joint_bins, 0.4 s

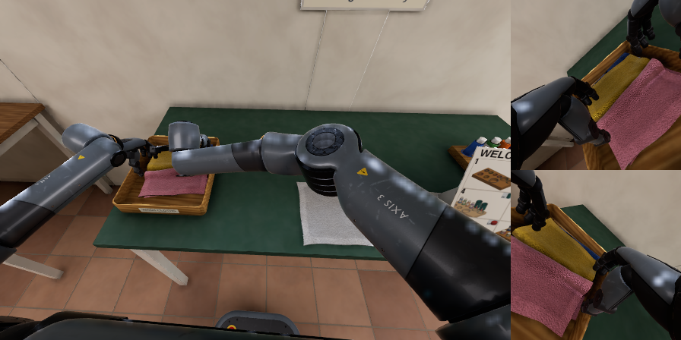R joints 89 -3 -98 58 56 -58 89, 599 241 103, 0 0 -100, 99 15 0, 67, tips 16 5 124, 27 88 125, 6 89 125, -16 89 121. L joints 5 65 -13 105 52 -55 21, 569 418 101, -1 -1 -100, -100 6 1, 67, tips 16 -5 123, 27 -89 124, 6 -89 124, -16 -89 121. Torso joints 698. Base. Head 4 50. Camera 127 6 628, 64 5 -77, 7 -100 0

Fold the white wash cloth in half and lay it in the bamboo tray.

130 163 132 180 115 117 144 179 128 128 128 128 128 128 128 128 128 128 128 128 128 128 127 148 115 115 147 179 128 128 128 128 128 128 128 128 128 128 128 128 128 128 128 128 128 128
